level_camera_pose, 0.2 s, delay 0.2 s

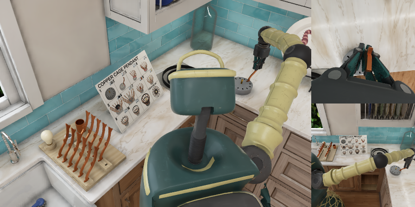R 653 1002 1487, 5 100 2, 44 0 -90, 5. Base. Camera 1143, 1 66 75, 100 -1 0
R663751622505600502544500410005 B500500500

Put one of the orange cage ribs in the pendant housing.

R663751622505600502544500410034
